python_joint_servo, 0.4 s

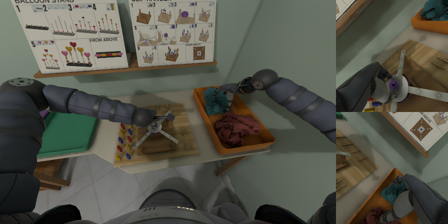R joints 65 64 -61 107 68 -64 23, 564 -287 220, 0 1 -100, 95 32 0, 92, tips 15 -7 124, 24 101 125, 6 100 125, -10 40 66, -21 40 60. L joints 93 31 -114 121 42 -75 104, 480 74 131, 0 0 -100, -100 -1 0, 13, tips 15 -26 124, 15 -64 126, 7 -45 62, -10 -43 56, -22 -42 51. Torso joints 708. Base. Head 0 49. Camera 128 -1 637, 66 0 -75, 0 -100 0
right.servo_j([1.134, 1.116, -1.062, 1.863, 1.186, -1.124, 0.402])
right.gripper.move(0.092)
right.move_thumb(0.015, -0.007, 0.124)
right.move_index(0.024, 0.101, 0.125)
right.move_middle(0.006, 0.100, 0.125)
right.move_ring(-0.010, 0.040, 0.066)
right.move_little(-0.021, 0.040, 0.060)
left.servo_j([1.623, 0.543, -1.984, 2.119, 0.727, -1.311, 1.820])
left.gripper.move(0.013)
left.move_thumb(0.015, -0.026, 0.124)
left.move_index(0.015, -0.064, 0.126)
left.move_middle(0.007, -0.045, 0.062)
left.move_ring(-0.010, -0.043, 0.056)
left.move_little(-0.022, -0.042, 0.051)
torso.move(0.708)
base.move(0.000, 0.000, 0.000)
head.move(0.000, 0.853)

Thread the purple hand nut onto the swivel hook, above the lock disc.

right.servo_j([1.134, 1.115, -1.062, 1.861, 1.186, -1.124, 0.402])
left.servo_j([1.784, 0.683, -2.182, 2.050, 0.897, -0.586, 0.979])
left.gripper.move(0.000)
left.move_thumb(0.017, -0.040, 0.120)
left.move_index(0.017, -0.050, 0.121)
left.move_ring(-0.010, -0.044, 0.055)
